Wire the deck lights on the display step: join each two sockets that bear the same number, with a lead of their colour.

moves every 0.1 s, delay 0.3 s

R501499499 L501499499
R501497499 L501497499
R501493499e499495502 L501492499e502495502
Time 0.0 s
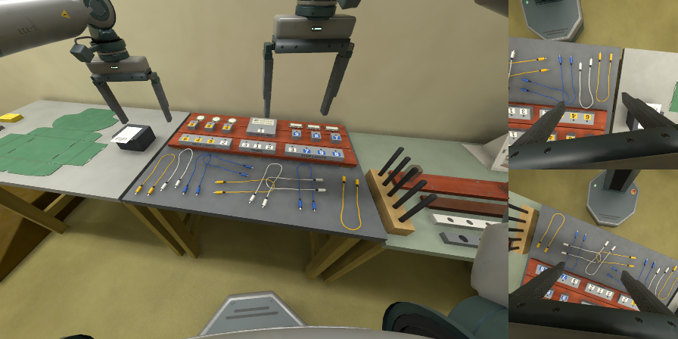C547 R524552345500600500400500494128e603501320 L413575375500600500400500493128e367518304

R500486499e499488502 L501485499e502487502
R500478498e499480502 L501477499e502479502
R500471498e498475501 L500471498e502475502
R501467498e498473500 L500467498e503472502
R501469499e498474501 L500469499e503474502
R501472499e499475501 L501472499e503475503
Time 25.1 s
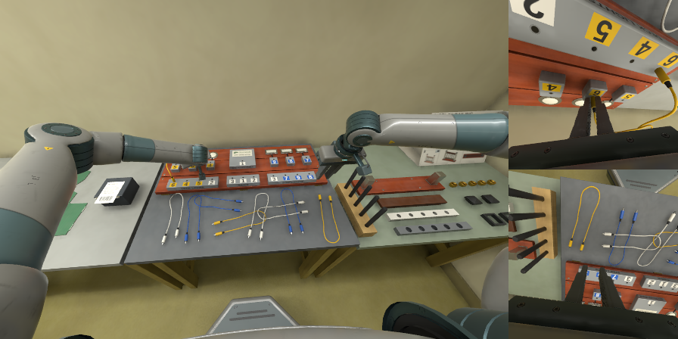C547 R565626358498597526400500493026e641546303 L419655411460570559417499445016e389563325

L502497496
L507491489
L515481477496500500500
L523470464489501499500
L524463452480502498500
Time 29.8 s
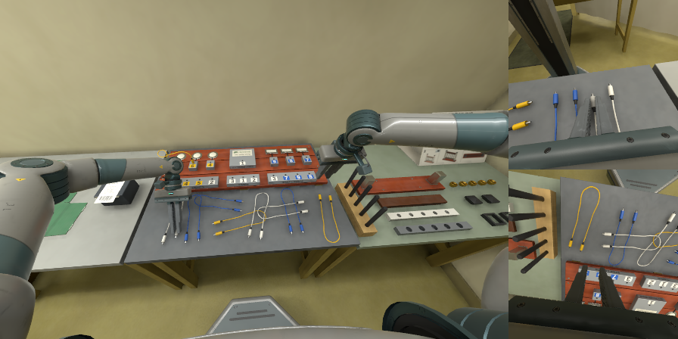C547 R565625358498597526400500493026e641545304 L420670323505571430400499492010e372577313

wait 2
L502493502501499500500e502493503
L505484507504499502500
L512471516510499505500
L519463524518499508500
L527459535525498511500
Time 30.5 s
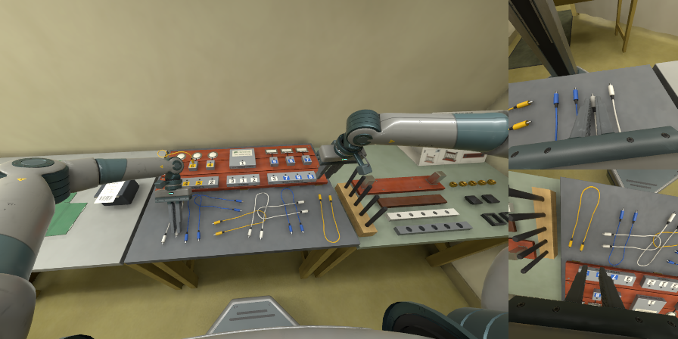C547 R565625358498597526400500493026e641545304 L420669323505571430400499492010e373576313

L533459543530497513500
L538465549533496513500
L540471552534496512500
L542478553535496511500e532468522
L542483554535496510500
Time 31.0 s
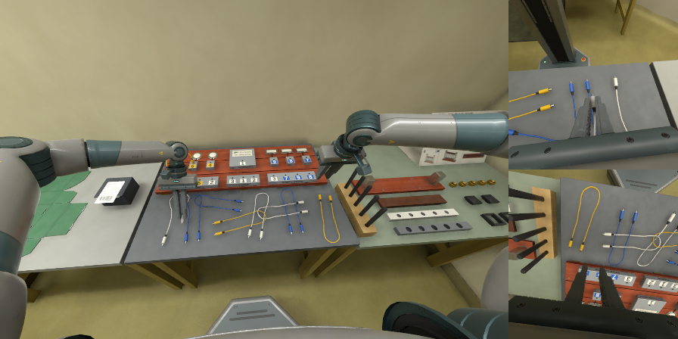C547 R565625358498597526400500493026e641546304 L427658333498585447401492490010e373562316

L543486553535496509500
L544487553536496508500
L545489551536496507500
L545491550537496506500
L545496547536496505500
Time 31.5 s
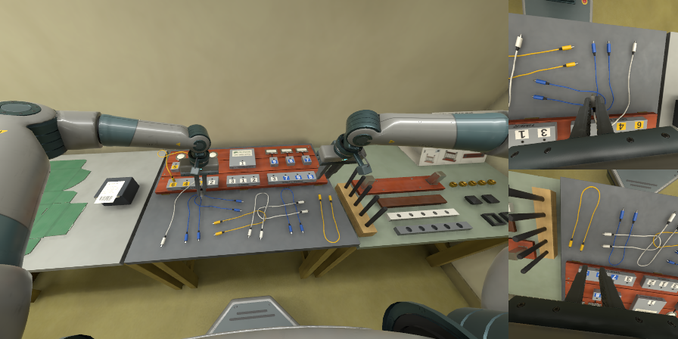C547 R565625358498597526400500493026e641545304 L444647355484598493404483477010e386549324

L543501543534497504500
L536509534529498503500
L528515525525499502500
L516519514519499501500
L508517506513499501500
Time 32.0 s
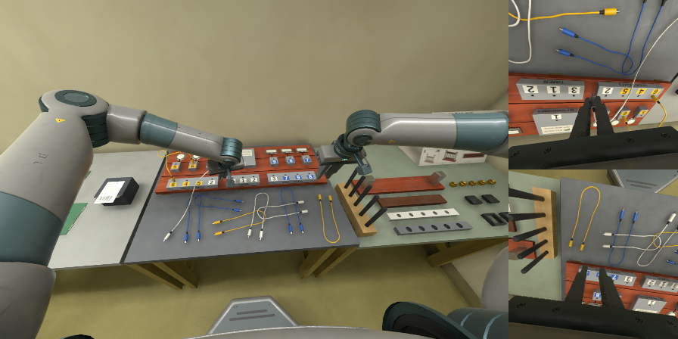C547 R565625358498597526400500493026e641545304 L465644378473586544408490463010e408549333

L502511501507500500500
L499505499503500500500
hold
hold
hold
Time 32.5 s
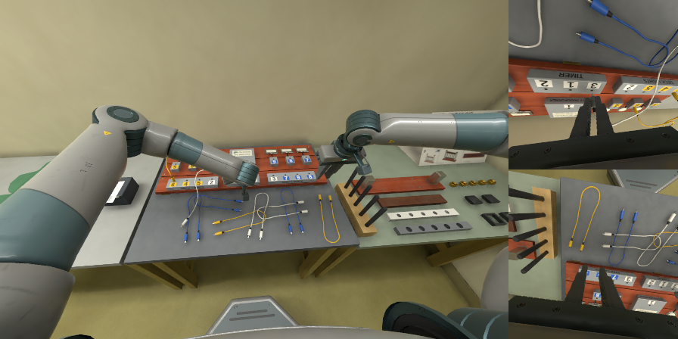C547 R565625358498597526400500493026e641545304 L473651384471571564408499460010e419559336

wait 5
L499501499501500500500
L499503500
L499505500
L499507499
L499509498
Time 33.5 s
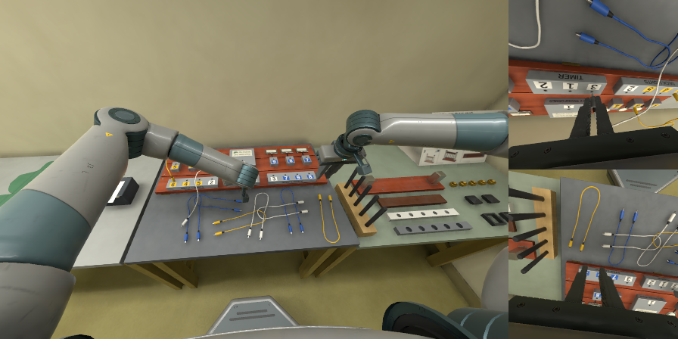C547 R565625358498597526400500493026e641545304 L473651384471570565408499460010e419559336

L499511498
L499514498
L499515498
L499514498
L499511498
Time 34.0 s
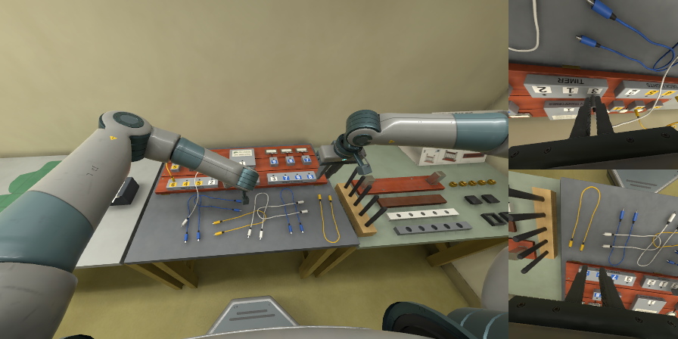C547 R565625358498597526400500493026e641545304 L473654385471569566408500460010e420562336

L499506498
L498501498
L498499498
L498497499
hold
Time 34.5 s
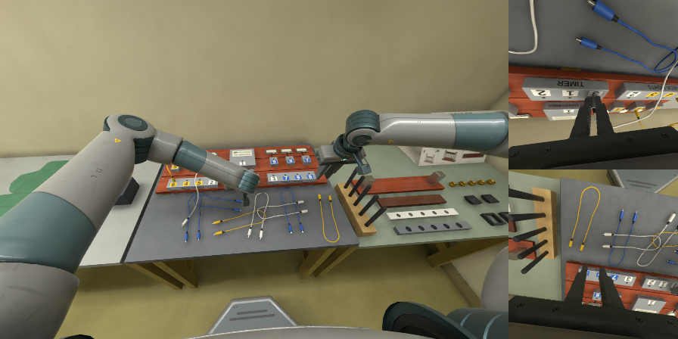C547 R565625359498597526400500493026e641546305 L473655385471568567408500460011e421564337

hold
hold
hold
L499497498501500500515
hold
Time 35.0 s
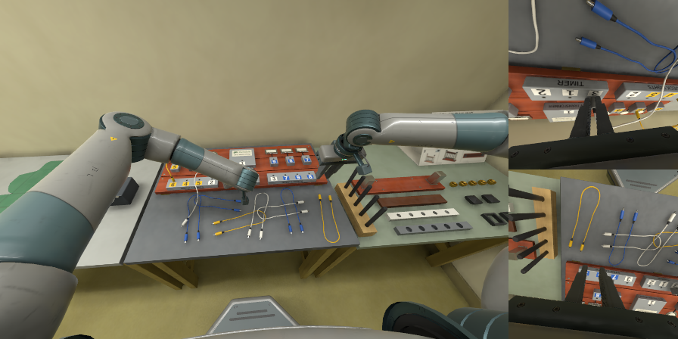C547 R565625358498597526400500493026e641545304 L473655385472570565408500460010e420562336

hold
hold
L500498498
L503493491
L507486481498500501500
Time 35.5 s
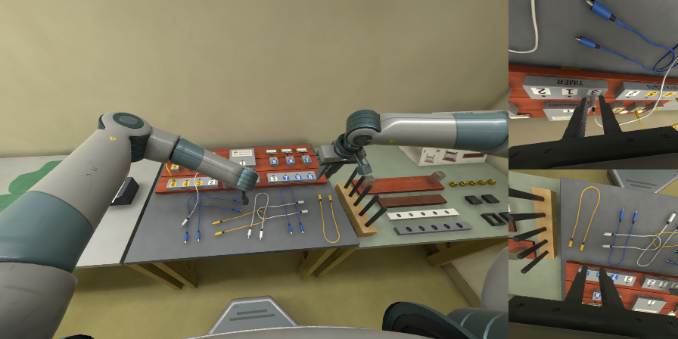C547 R565625358498597526400500493026e641545304 L473655385472570566408500460025e420562336

L513475466490501504500
L513468455482503508500
L499473450473505510500
L481484450466507511500
L463496454462509510500
L454503458461510508500
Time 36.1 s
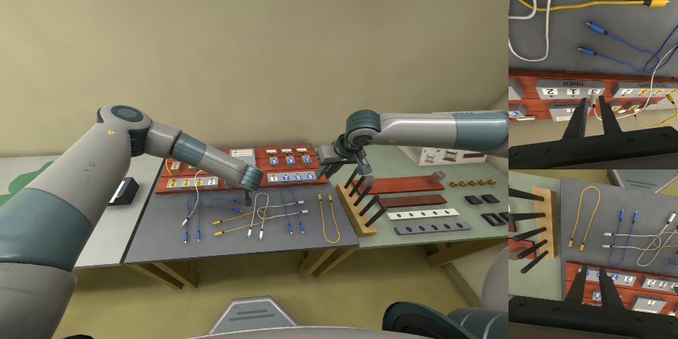C547 R565625358498597526400500493026e641545304 L476648376470574560408493462025e422556336

L451507462461510506500
L451508464461510504500
L451509466460511501500
L451510467460511499500
L451513468461511496500
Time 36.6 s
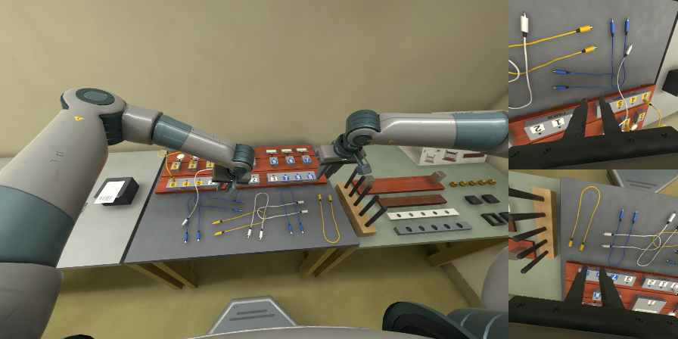C547 R565625358498597526400500493026e641545304 L463646357463590522407465485025e412548334

L451515468461511495500
L452518470462510492500
L455520471463509491500
L460521476467508490500
L467521480472507490500
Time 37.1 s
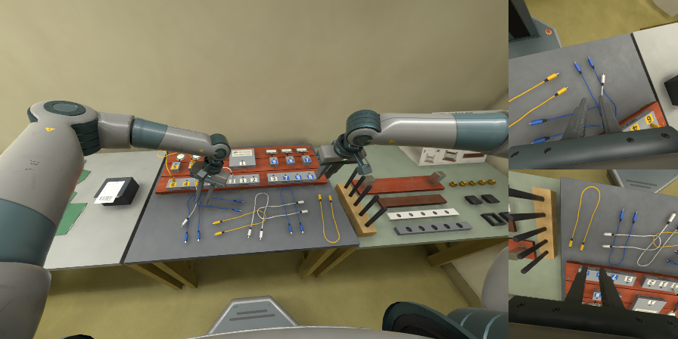C547 R565625358498597526400500493026e641545304 L443651345463590476408468520025e397553330

L476518485479505492500
L484514490485503494500
L491508494
hold
hold
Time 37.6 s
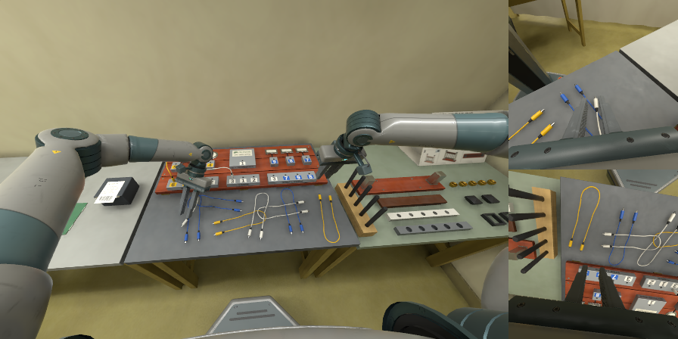C547 R565625358498597526400500493026e641545304 L427659335470574440408494540025e391567326

hold
L500505500500501500500
L500511500
L500516500e511510503
L500517500500501500500
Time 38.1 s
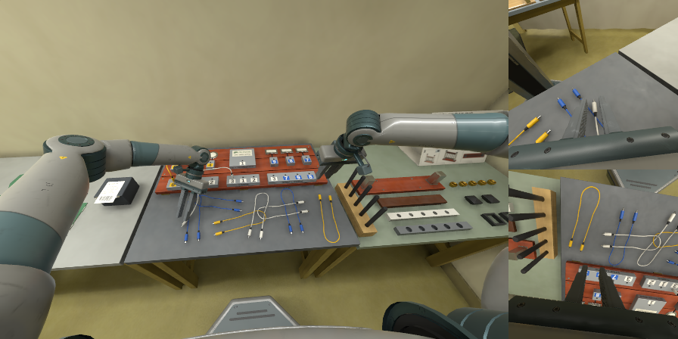C547 R565625358498597526400500493026e641545304 L425662334471571436409500541025e391571326

L500515500
L499511499
hold
hold
L500500499
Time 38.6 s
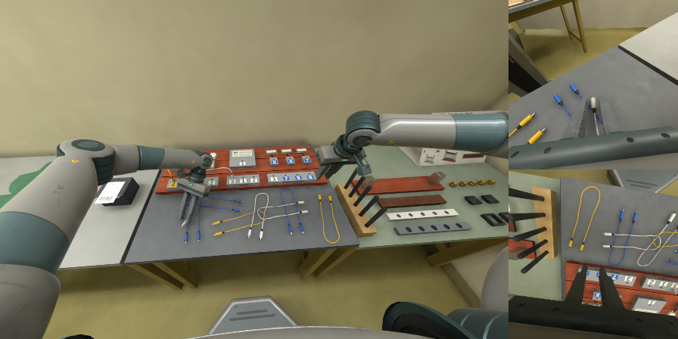C547 R565626358498597526400500493026e641546304 L425668334470570436409500542025e395574326

L500500499500500500474
hold
hold
hold
hold
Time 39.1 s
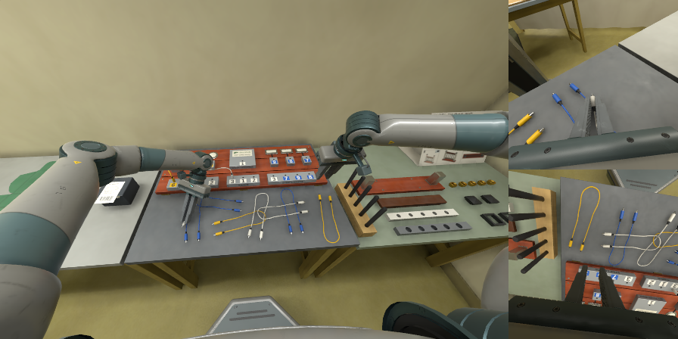C547 R565626358498597526400500493026e641546304 L425670334470570436409500543011e395575326

hold
L505492502502500499500
L513483506505500499500
L527471513511500497500
L541463519518499495500
L554460525524499493500
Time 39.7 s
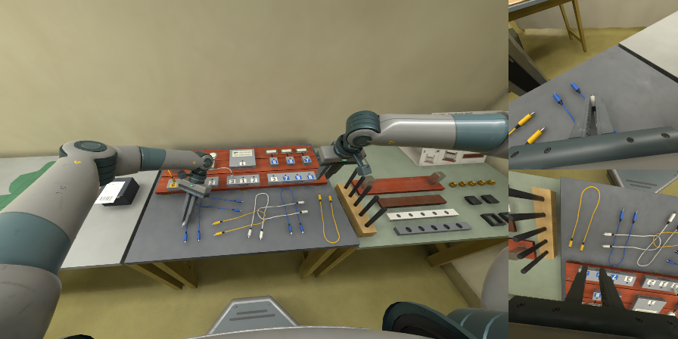C547 R565626358498597526400500493026e641546304 L426669335470571436409500543010e395575326

L562463529527499492500e508463508
L567469531528499491500e514468509
L569474533528498491500e518473509
L570479533528498490500e522479510
L571483533528498490500e525485510
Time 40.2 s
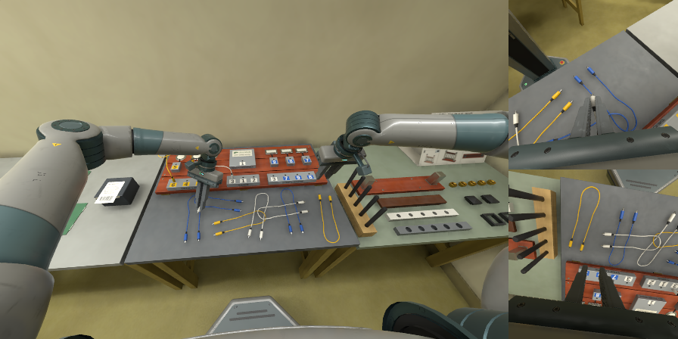C547 R565625358498597526400500493026e641545304 L445654344476588460409494541010e395562329

L571487532528499490500
L571488532529499489500
L570490533529499489500
L569491534529499488500
L568492535528499488500
